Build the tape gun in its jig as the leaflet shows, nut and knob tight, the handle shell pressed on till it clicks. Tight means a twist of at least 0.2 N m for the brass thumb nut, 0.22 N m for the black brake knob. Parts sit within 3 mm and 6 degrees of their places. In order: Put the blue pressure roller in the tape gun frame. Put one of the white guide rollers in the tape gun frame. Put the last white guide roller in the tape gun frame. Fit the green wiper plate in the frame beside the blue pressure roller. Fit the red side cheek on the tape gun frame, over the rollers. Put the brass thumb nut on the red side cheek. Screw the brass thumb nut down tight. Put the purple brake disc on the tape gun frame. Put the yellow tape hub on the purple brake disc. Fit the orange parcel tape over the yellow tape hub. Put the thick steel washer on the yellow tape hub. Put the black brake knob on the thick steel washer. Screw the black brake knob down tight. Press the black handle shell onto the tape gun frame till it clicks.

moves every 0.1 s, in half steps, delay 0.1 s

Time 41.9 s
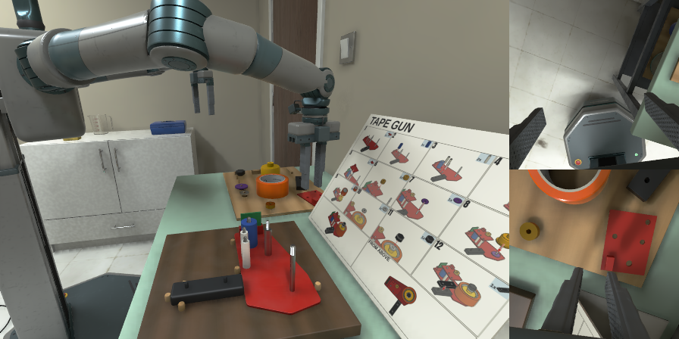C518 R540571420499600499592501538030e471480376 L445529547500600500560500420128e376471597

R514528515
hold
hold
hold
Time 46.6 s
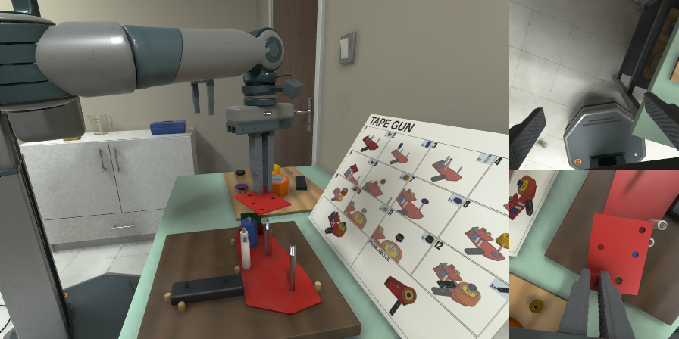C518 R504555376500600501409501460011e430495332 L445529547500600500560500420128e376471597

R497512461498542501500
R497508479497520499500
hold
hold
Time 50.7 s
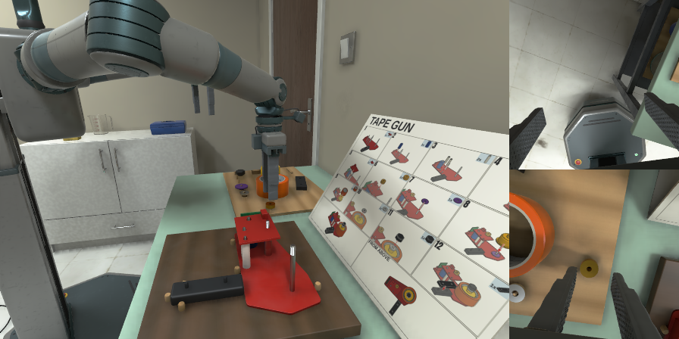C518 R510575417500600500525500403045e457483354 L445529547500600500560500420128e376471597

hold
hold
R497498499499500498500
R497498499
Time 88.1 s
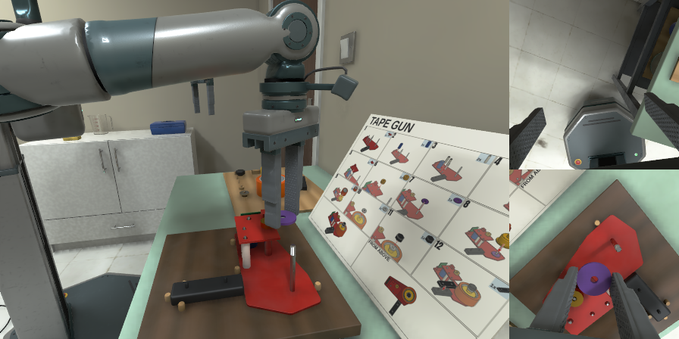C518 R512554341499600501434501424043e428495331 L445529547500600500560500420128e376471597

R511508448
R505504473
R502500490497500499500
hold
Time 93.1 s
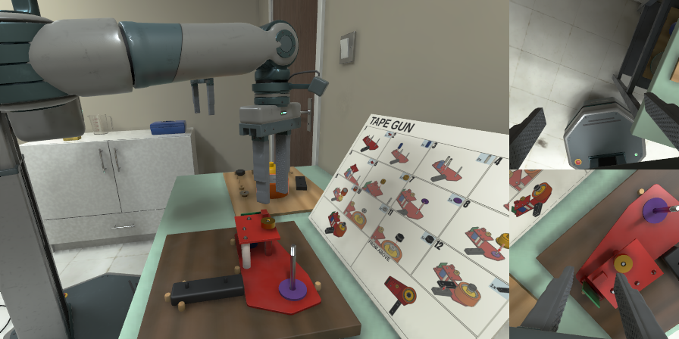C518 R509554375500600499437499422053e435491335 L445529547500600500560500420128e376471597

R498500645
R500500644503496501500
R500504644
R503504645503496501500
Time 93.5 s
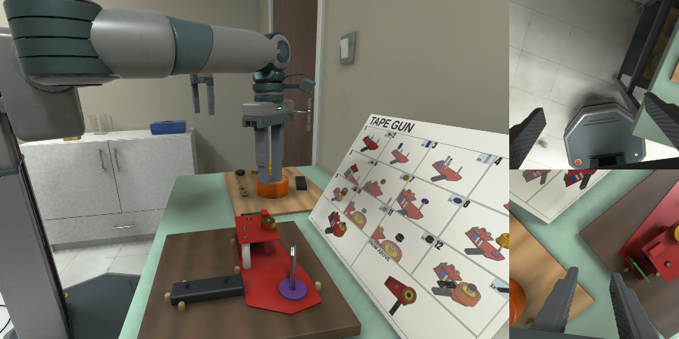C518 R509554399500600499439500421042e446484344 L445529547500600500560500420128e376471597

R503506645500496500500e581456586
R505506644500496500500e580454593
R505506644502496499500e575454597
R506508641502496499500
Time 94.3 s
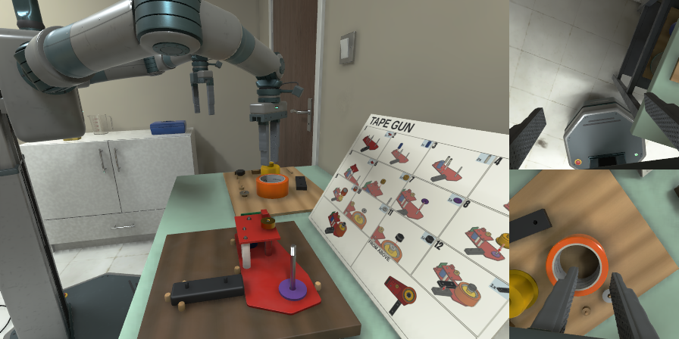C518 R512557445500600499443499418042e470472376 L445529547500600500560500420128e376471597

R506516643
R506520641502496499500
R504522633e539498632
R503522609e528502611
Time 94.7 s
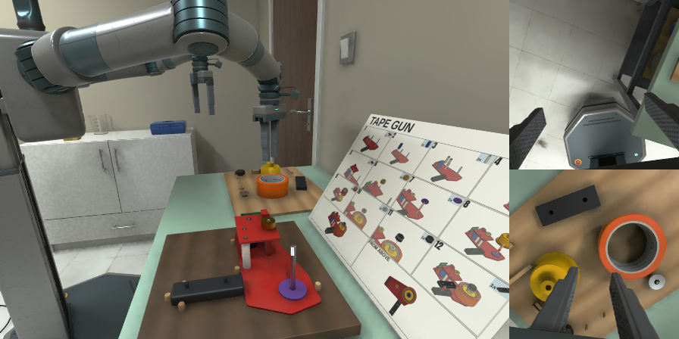C518 R513561469500600500444500417042e478472396 L445529547500600500560500420128e376471597

R503520581
R500512547
hold
R496500506500498500500
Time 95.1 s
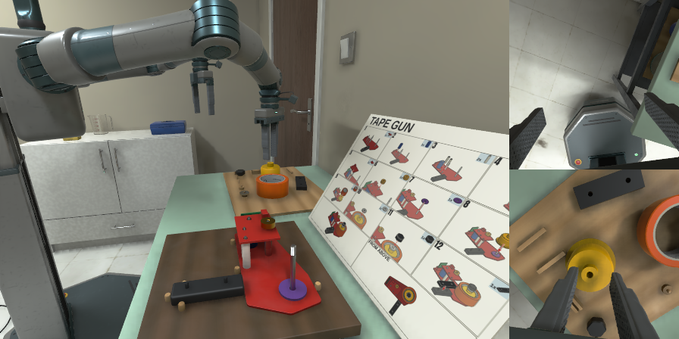C518 R514564481500600500445500417042e480472406 L445529547500600500560500420128e377471597

hold
hold
R498500501
R498512501
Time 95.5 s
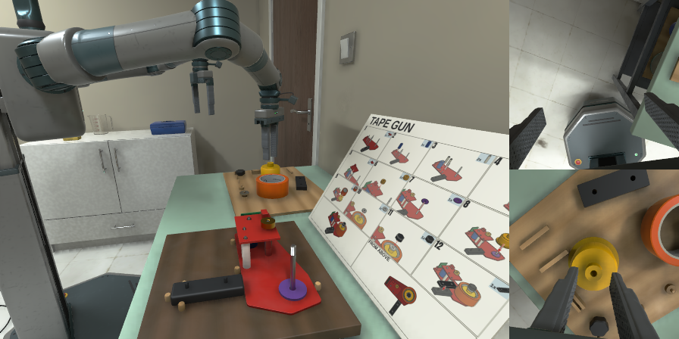C518 R514564482500600500445500416042e480472407 L445529547500600500560500420128e376471597

R498526501501500497500
R498536501
R498538501
R498528501
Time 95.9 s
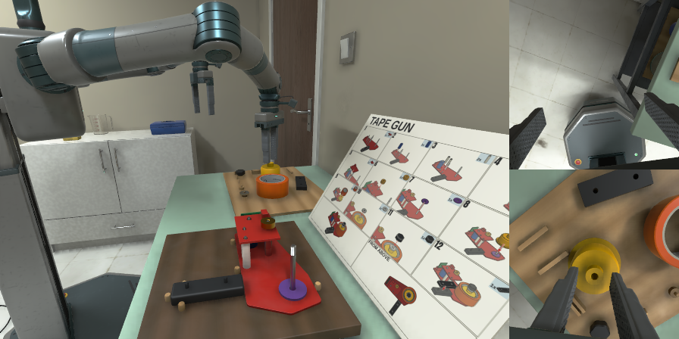C518 R514569482500600500445500416042e481475407 L445529547500600500560500420128e376471597

hold
hold
R496498500500500500475
hold
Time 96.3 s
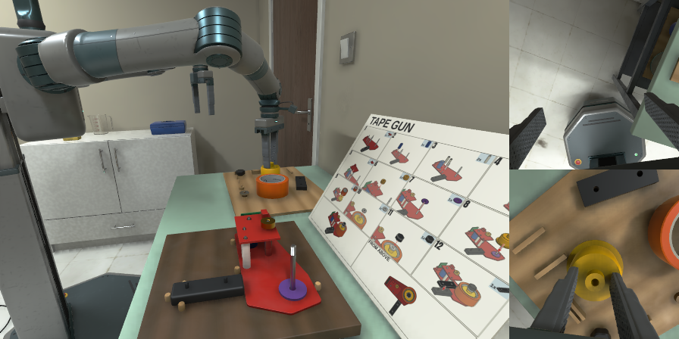C518 R514572482501600500445501416042e481476408 L445529547500600500560500420128e376471597

hold
hold
R497494499
R497484499500500500492
R498468501
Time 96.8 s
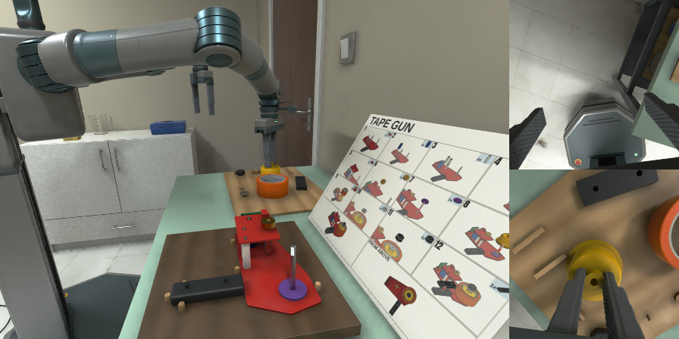C518 R514571482500600500445500416023e481475407 L445529547500600500560500420128e376471597

R498448501
R496432497
R497424475
R496420449
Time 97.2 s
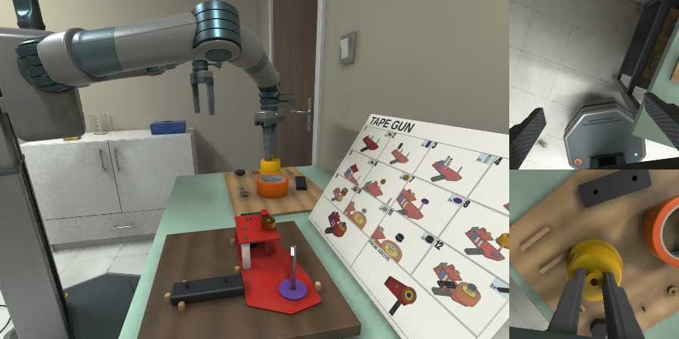C518 R514562481501600500445501416023e480472405 L445529547500600500560500420128e376471597

R497428415
R497436388e472482405
R497448368e464488393
R495456360498498501500
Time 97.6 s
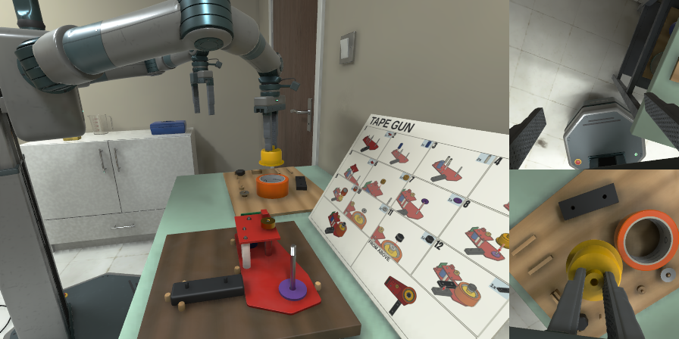C518 R514551465501600501445501416023e475468389 L445529547500600500560500420128e376471597

R494464359
R494468359
R496472358
R495472356
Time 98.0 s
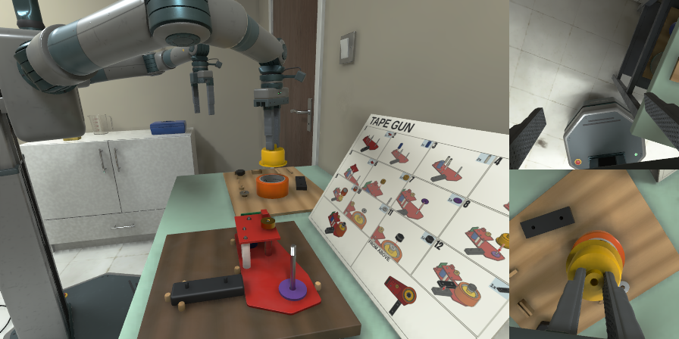C518 R514546442501600500446501416023e467470370 L445529547500600500560500420128e376471597

R495476356
R495478356498498501500
R495480356
R497482355
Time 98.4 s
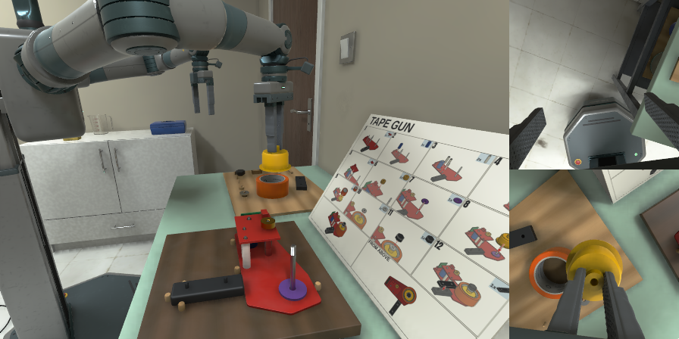C518 R514543418500600500447500415023e456477354 L445529547500600500560500420128e376471597

R496484353
R496484353
R496486353499498498500
R496488353
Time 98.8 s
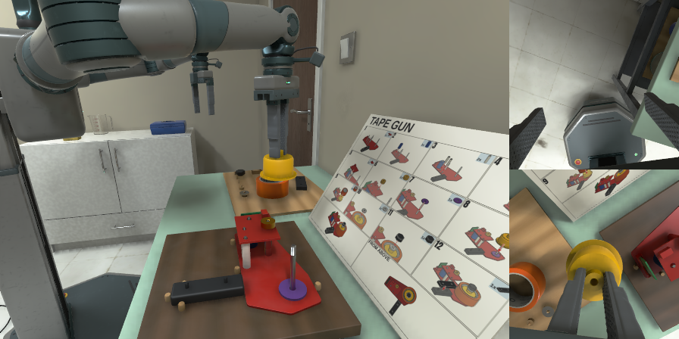C518 R514540394500600501447501415023e446484343 L445529547500600500560500420128e376471597

R496490353
R495492354e456536468
R497494355498498501500e461534474
R495498356e465534479
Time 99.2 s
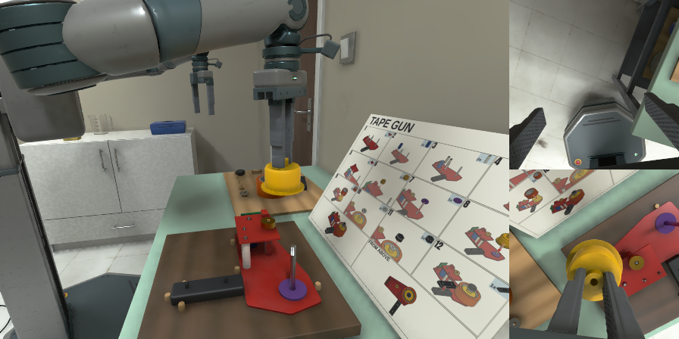C518 R514539370501600501448501415023e437490336 L445529547500600500560500420128e376471597

R497502355
R495506356
R496512367
R497516382
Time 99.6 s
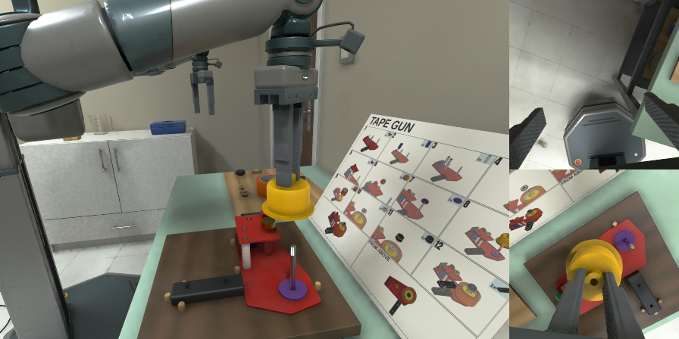C518 R514541346500600501448501414023e432494333 L445529547500600500560500420128e376471597

R497516415
R498514445
R499508474
R498504487
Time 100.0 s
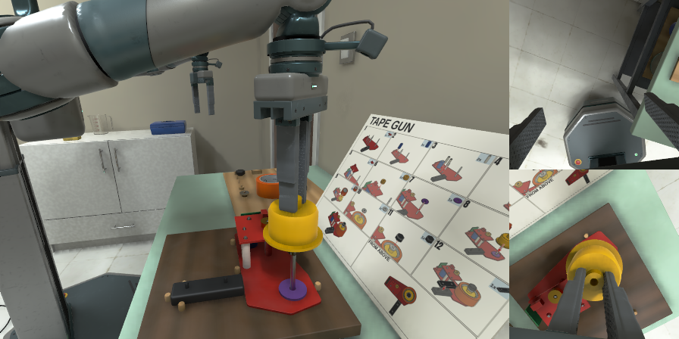C518 R514544335500600500448500414023e430495332 L445529547500600500560500420128e376471597

hold
R497498499
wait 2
R497504504
R497510504
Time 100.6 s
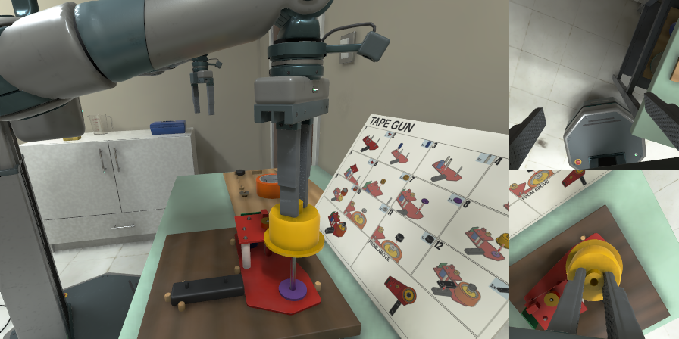C518 R514544334500600500448500414023e430495332 L445529547500600500560500420128e376471597

R496516502
R496518502
R496526502e501512502
R496536502e498512501
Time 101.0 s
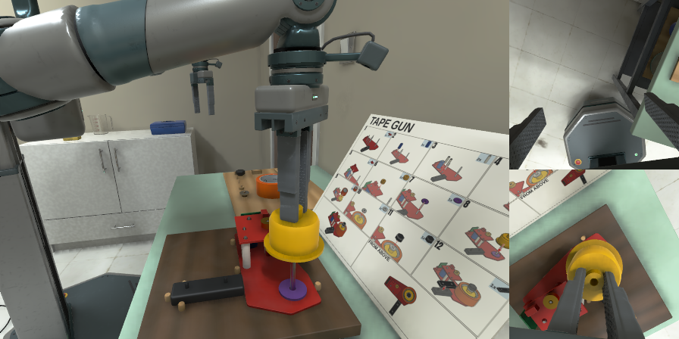C518 R514547335500600500448500414023e430496332 L445529547500600500560500420128e376471597

R498550501
R498562501
R496568500
R496568500
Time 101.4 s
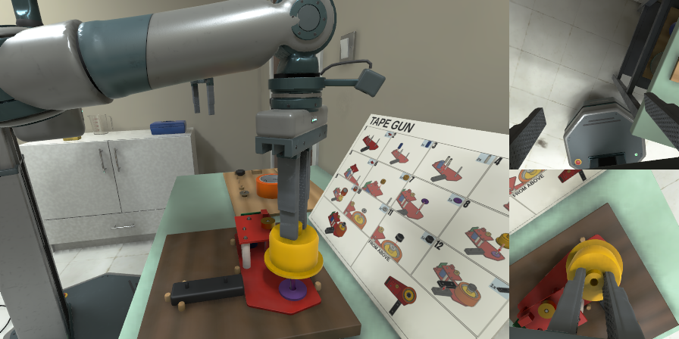C518 R514556335500600500448500414023e429497331 L445529547500600500560500420128e376471597

R497554499
R498538501
R498520501
hold
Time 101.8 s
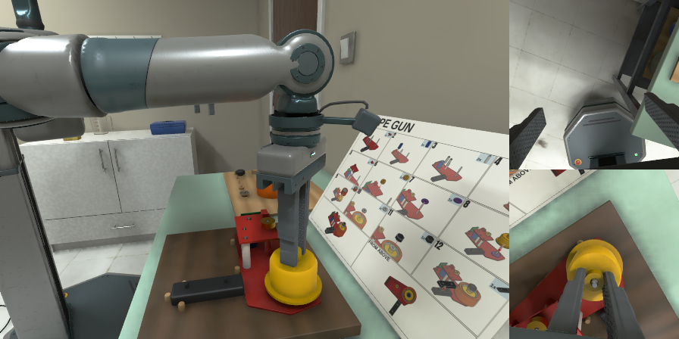C518 R514565335500600500448500414023e428497331 L445529547500600500560500420128e376471597

hold
hold
R496498502500498500510
hold
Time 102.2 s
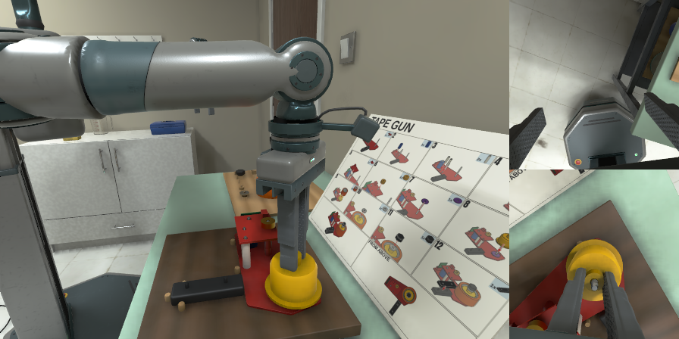C518 R514566335500600500448500414025e428497331 L445529547500600500560500420128e376471597

hold
hold
R496494500
R497484499
R497470499e506502504
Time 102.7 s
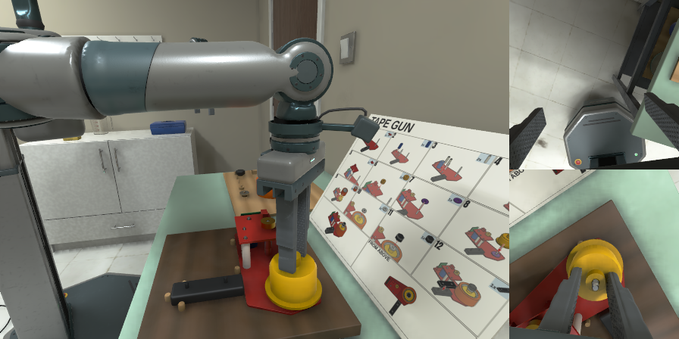C518 R514566335500600500449500414033e428497331 L445529547500600500560500420128e376471597

R498454501
R498446505
R496446524500490500500
R496452548500478500500
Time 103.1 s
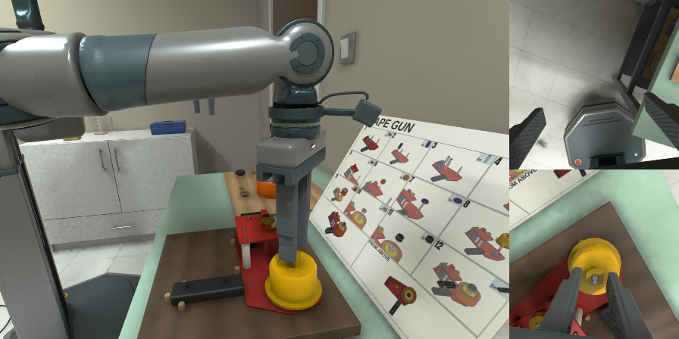C518 R514559335500600500449500414033e428497331 L445529547500600500560500420128e376471597

R495462582500462500500
R495472611500452500500
R496480631500446500500e527486516
R496488639500444500500
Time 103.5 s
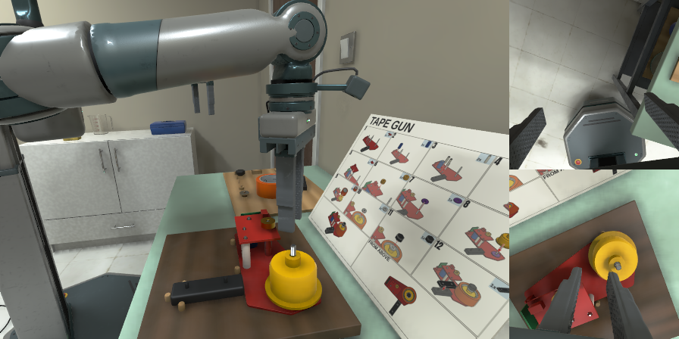C518 R514554349501600500468500405033e431495332 L445529547500600500560500420128e376471597

R495492642501442502500
R496496644501442502540
R493500643503442501540
R493502643503442501540
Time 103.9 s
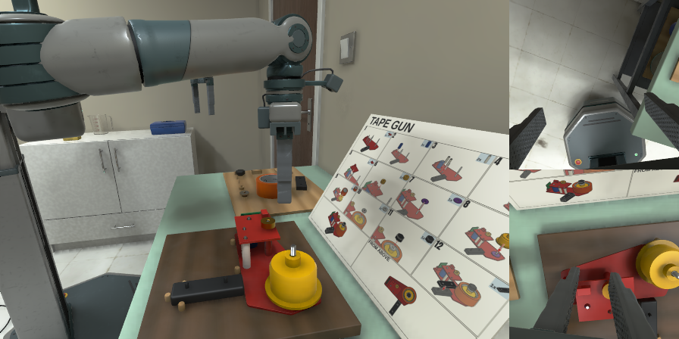C518 R514553372500600499500499400069e437491336 L445529547500600500560500420128e376471597

R493504643503442501540
R495504642502442499528
R495508642502442499500
R495510642502442499500
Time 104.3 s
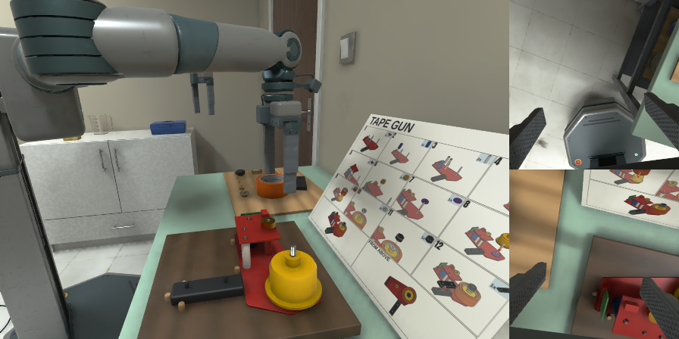C518 R513554395500600499533499405122e447484344 L445529547500600500560500420128e376471597

R495514642501442502500
R495516642501444502500
R496520639502444499500
R496526639502442499500
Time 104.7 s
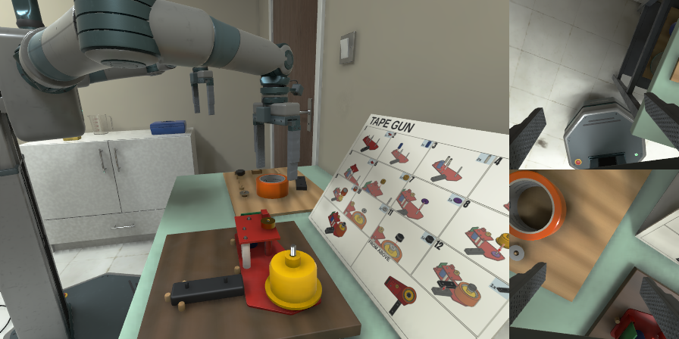C518 R513556418500600499561500421122e458478356 L445529547500600500560500420128e376471597

R496532635502442499500e568478600
R494540627502446499500e561480599
R495542600502458499500e550492585
R495540569502470499500e535498563
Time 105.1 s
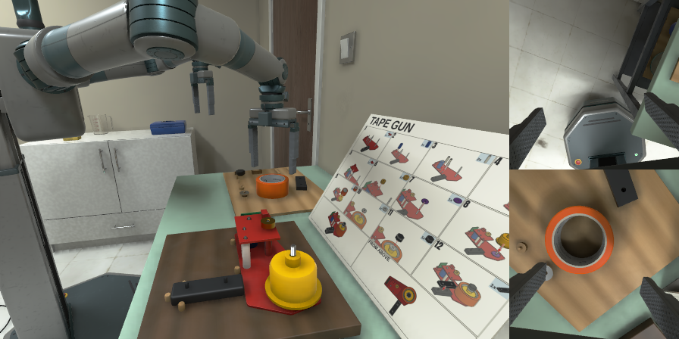C518 R513562440500600499583500444122e468475372 L445529547500600500560500420128e376471597

R496526537e520502537
R497514517502492499500e513506523
hold
hold
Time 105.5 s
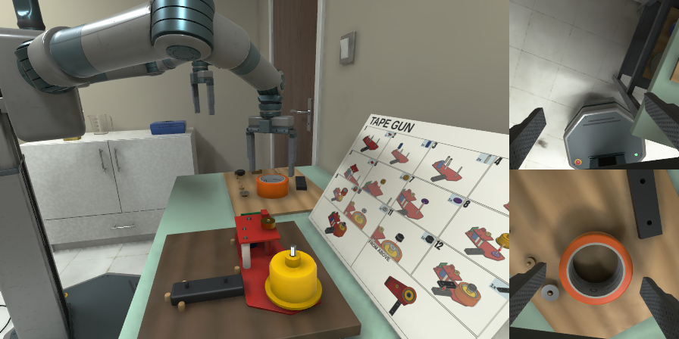C518 R513567446500600500588500453122e470475376 L445528547500600500560500420128e376470597

hold
R498496501500500500500
R498504501
R500518500
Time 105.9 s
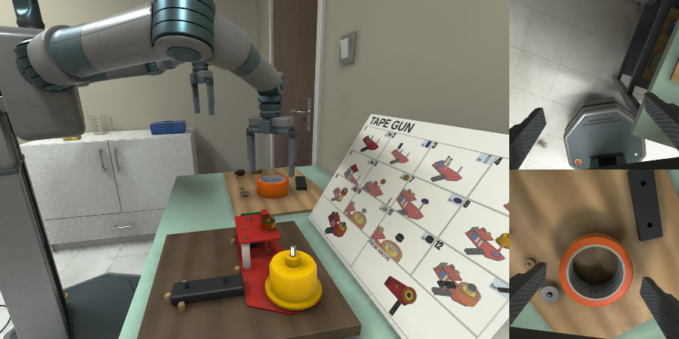C518 R513567446500600500588500453122e471475376 L445529547500600500560500420128e376470597

R502534499
R500544500
R500544500
R498536501
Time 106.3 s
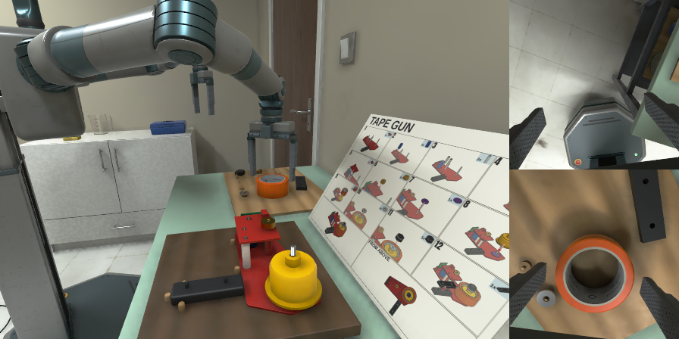C518 R513573446500600500588500453122e472478377 L445529547500600500560500420128e376470597

R497524499
R497512499
hold
hold
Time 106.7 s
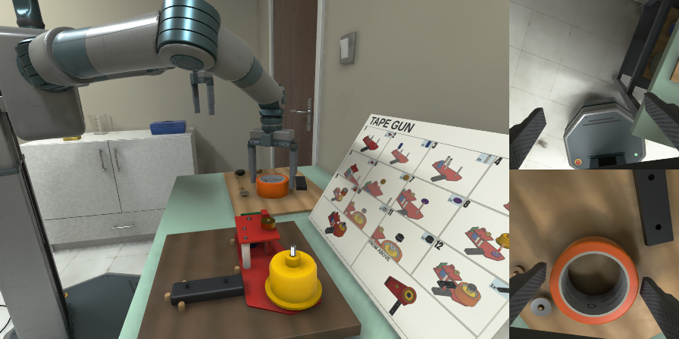C518 R513577446500600500588500453122e472479378 L445529547500600500560500420128e376470597

R496498502500500500477
hold
hold
hold
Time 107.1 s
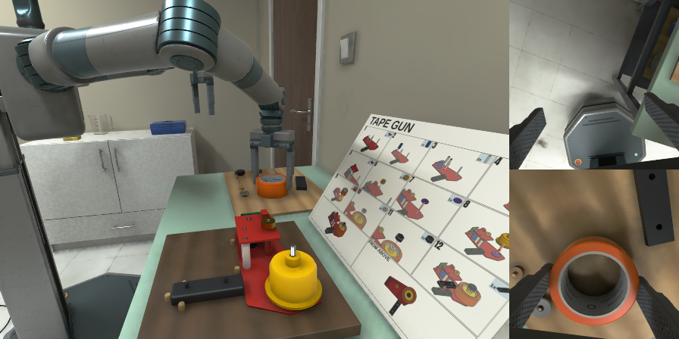C518 R513577446500600500588500453103e472479378 L445529547500600500560500420128e376470597

R497486499
R497468499500500500494
R498442487
R497420466
R497410433
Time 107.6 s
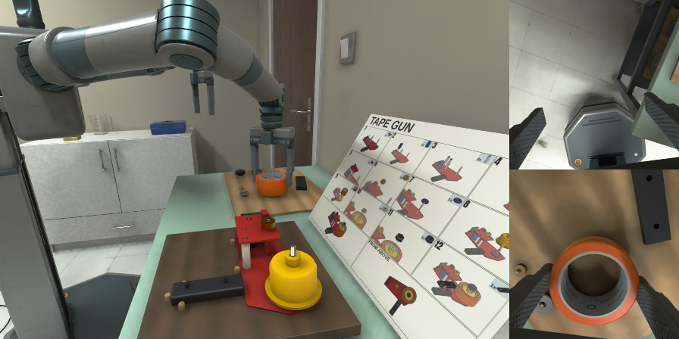C518 R513572445500600500588500453103e470477375 L445529547500600500560500420128e376470597

R497414402500498500500
R498426379
R498438366
R497448360
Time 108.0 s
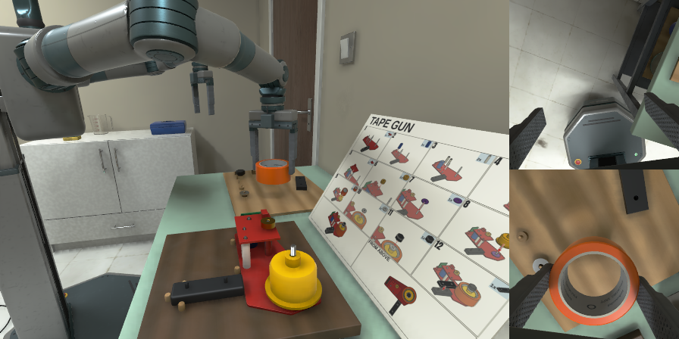C518 R513559429500600500589500454103e461478360 L445529547500600500560500420128e376470597

R496454358
R496460358498498501500
R497464355
R496468353
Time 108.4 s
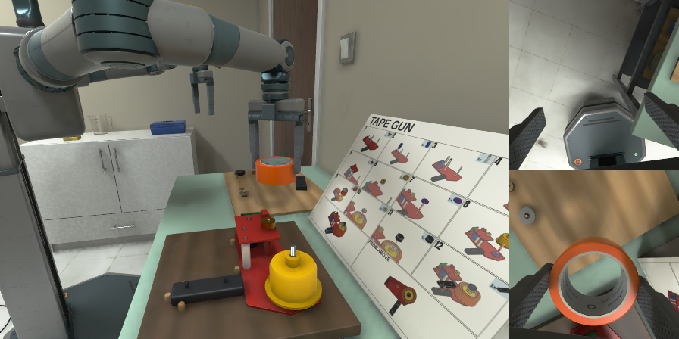C518 R514552406500600501589500454103e449482346 L445529547500600500560500420128e376470597

R498472352e437538448
R496474353e441540455
R496476353500498500500e446540461
R497480351e454536469
